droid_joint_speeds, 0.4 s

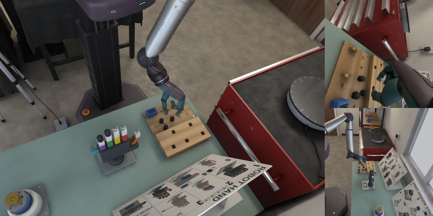R joints -27 72 -28 119 -19 -61 -16, 502 19 80, 42 -33 -85, 61 79 0, 16, tips 15 25 124, 15 69 126, 7 44 74, -10 40 66, -21 39 60. Torso joints 872. Base. Camera 816 -347 839, -39 38 -84, 57 81 11

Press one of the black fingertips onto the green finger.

[-0.02, 0.06, 0.06, -0.06, 0.07, 0.02, -0.02, 0.83, 0.000, 0.000, 0.000, 0.000, 0.000, 0.000, 0.000, 0.000, 0.000, 0.000, 0.000, 0.000, 0.000, 0.000, 0.000, 0.000, 0.000, 0.000, 0.000]
